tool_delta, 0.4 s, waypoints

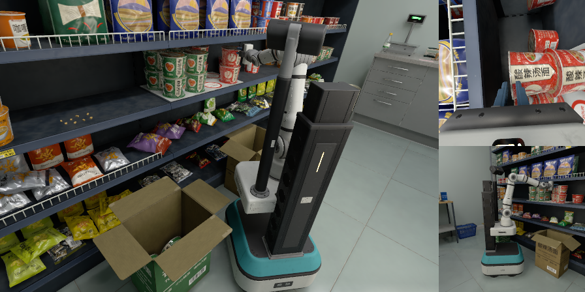R 143 282 1620, -45 1 89, 0 100 0, 16. Base. Camera 1330, 4 52 85, 100 -8 0

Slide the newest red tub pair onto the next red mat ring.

R501509477499500500497 B500500500
